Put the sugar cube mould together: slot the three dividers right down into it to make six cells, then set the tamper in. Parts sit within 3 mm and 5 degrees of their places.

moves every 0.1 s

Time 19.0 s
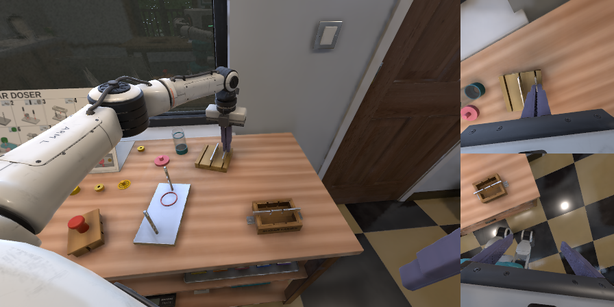C541 R571571261500600500591500458128e607486197 L495612385500600500598500478003e447539327 E524541

L514474479500497500500e491483500
L521485467499495500500
L528493458499494500500
L531498453499493500500
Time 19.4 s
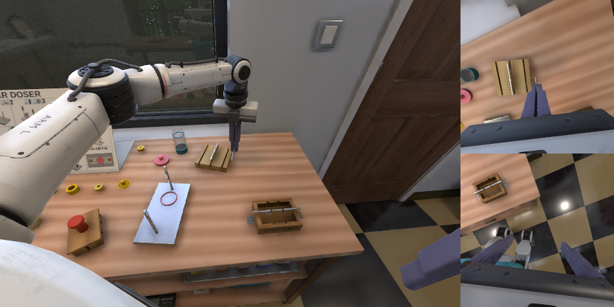C541 R571570261500600500591500458128e607485197 L504603372500600500599500485003e443533327 E524541

L533500451499492500500
L533500450499492500500e508497499
L533500450500493500500e514495499
L533500451500493499500e516495498
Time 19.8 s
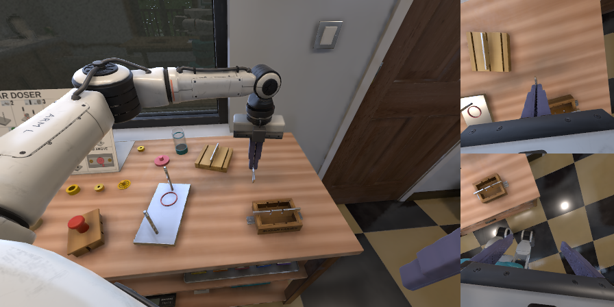C541 R571570261500600500591500458128e607486197 L518604350500600501600500496003e447532327 E524541

L532501451499492499500
L531500453499493500500
L527499460499494500500
L521501468499495500500
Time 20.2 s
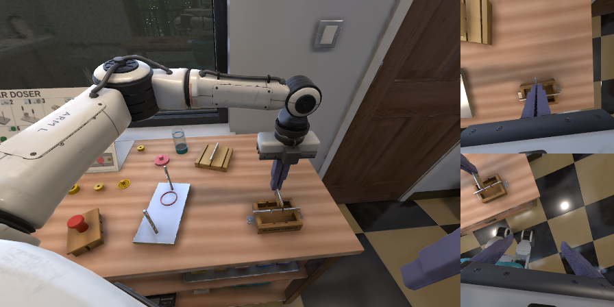C541 R571570261500600500591500458128e607485197 L531603330500600500600500507003e457531325 E524541

L512504481
L505506492500499499500
L502508498
L500509500
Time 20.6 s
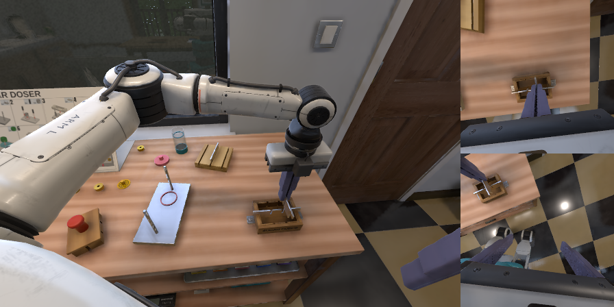C541 R571570261500600500591500458128e607485197 L535605324500600500600500509003e460532325 E524541

L500506500
L500503500
hold
hold
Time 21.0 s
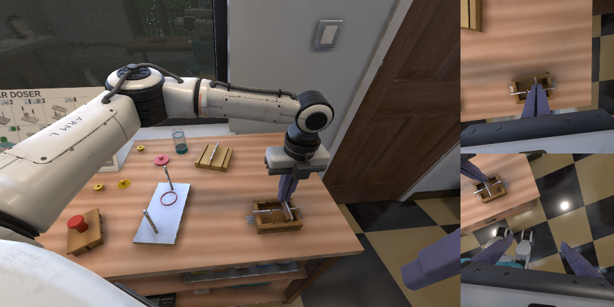C541 R571570261500600500591500458128e607485197 L535607324500600500600500509003e460533325 E524541

hold
L500501500
L500503500
L500505500
L500506500
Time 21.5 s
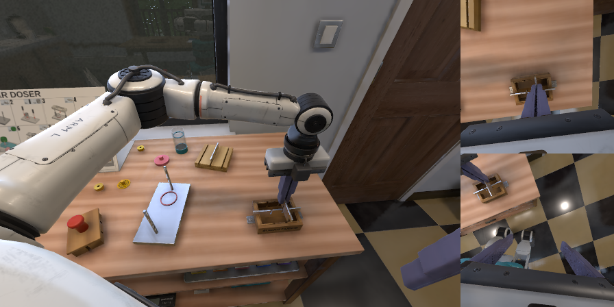C541 R571570261500600500591500458128e607485197 L535608324500600500600500509003e460534325 E524541

L500506500
L500505500e500499500
L500505500
L500505500
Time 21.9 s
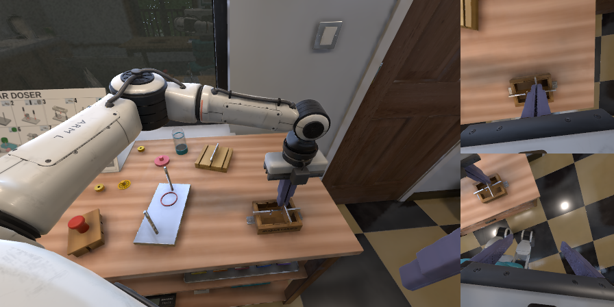C541 R571570261500600500591500458128e607486197 L535612324500600500600500509003e460535325 E524541

L500506500
L500505500
L500506500
L500507500
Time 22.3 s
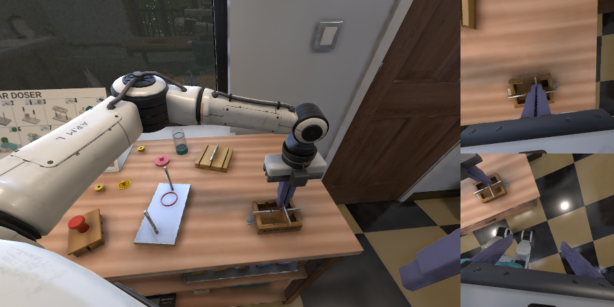C541 R571570261500600500591500458128e607486197 L535613324500600500600500509003e460536325 E524541

L500508500
L500509500
L500510500
L500510500
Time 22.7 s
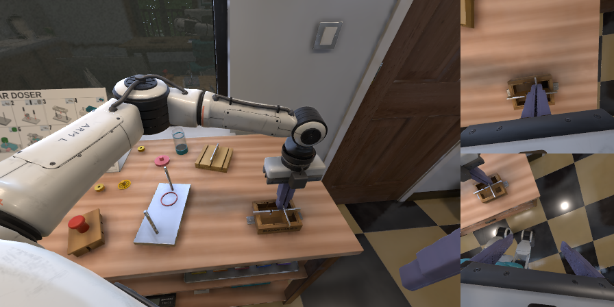C541 R571570261500600500591500458128e607486197 L535615324500600500600500509003e460537325 E524541

L500510500
L500510500
L500508500
L500506500
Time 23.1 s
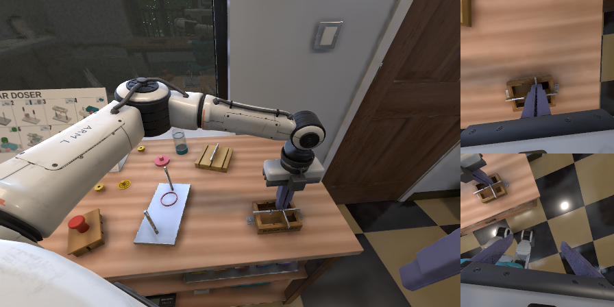C541 R571570261500600500591500458128e607486197 L535617324500600500600500509003e460538325 E524541

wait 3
L500505500
L500507500
L500507500
hold
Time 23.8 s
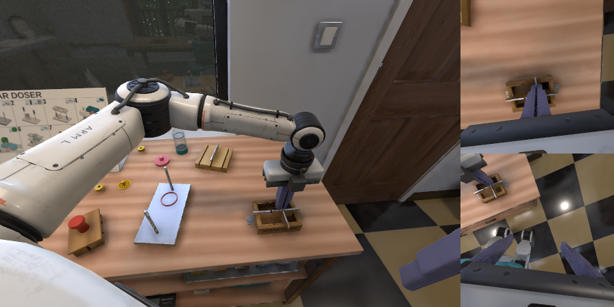C541 R571570261500600500591500458128e607486197 L535618325500600500600500509003e461539325 E524541

hold
L500504500500500500517
L500502500
hold
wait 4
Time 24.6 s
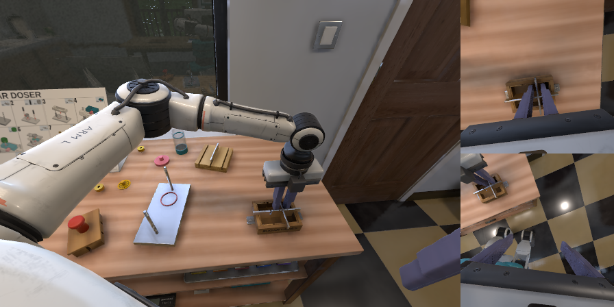C541 R571570261500600500591500458128e607486197 L535618324500600500600500509020e460539325 E524541

hold
L500495500
L499488501
L497476503
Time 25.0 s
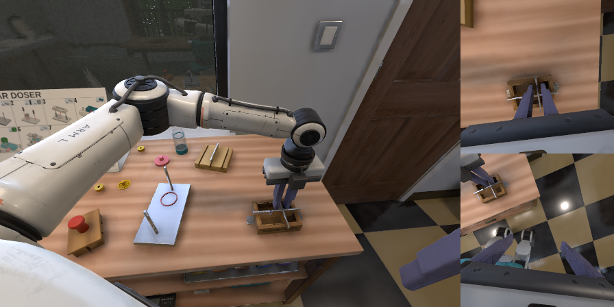C541 R571570261500600500591500458128e607486197 L535615325500600500600500509020e460538325 E524541

L494468507500501500503e493482501
L487472517500502501500e487482501
L478482528500504501500
L470492537500505500500
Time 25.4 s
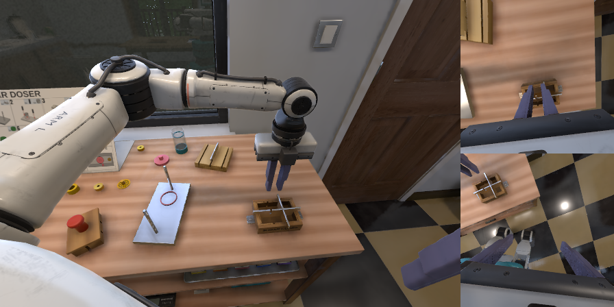C541 R571569261500600500591500458128e607485197 L527603334500600500600500505022e454530326 E524541

L466497543500506500500
L464501545500507500500
L464501545500506500500e477502502
L464501545500506501500e480500500
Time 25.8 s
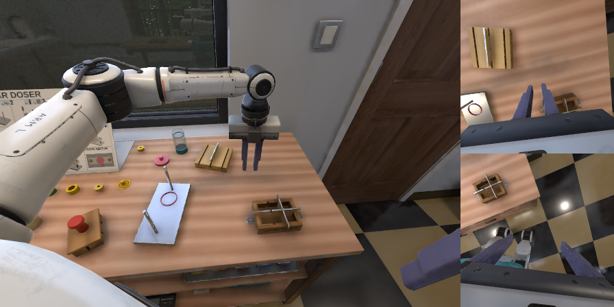C541 R571570261500600500591500458128e607486197 L512604354501600500600499495023e442533327 E524541

L464501545500507501500e483501499
L464501545501507500500e487502500
L464500545501506500500
L465499544501506500500
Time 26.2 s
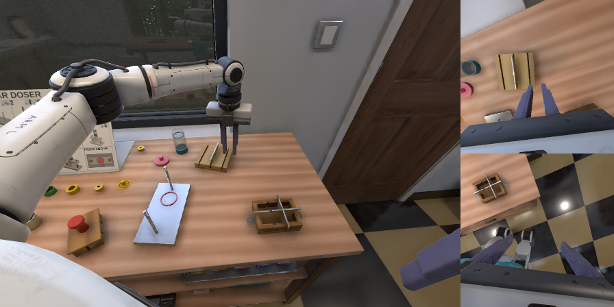C541 R571570261500600500591500458128e607486197 L498604371501600500599499487023e436533327 E524541

L466500542501506500500
L471500535501505501500
L479501526500504501500
L489504515501503500500
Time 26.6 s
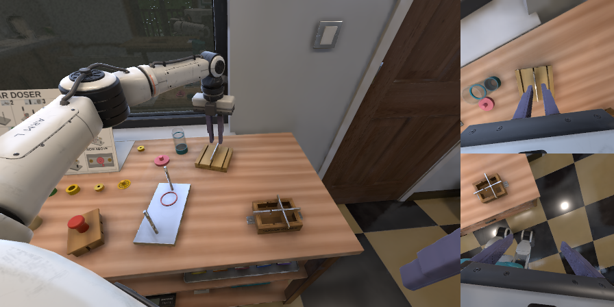C541 R571570261500600500591500458128e607485197 L484604387500600499598499479023e439535327 E524541

L496508507
L499509503
L500510501
L500507500
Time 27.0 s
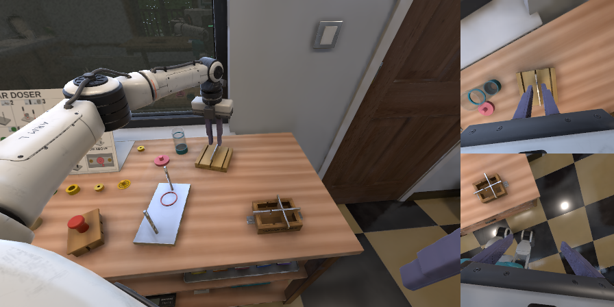C541 R571570261500600500591500458128e607485197 L484608388500600500598500478023e439537327 E524541

L500504500
hold
hold
hold
L500505500
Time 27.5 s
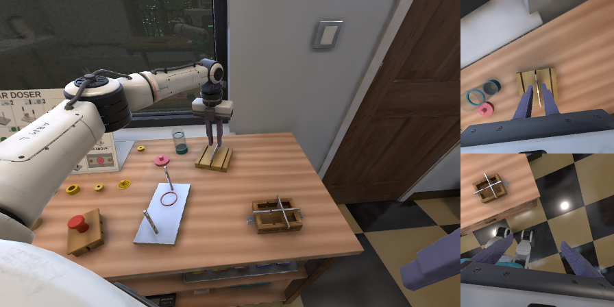C541 R571570261500600500591500458128e607485197 L484609388500600500598500478023e439538327 E524541

L500511500
L500515500
L500516499e502504501
L500513499
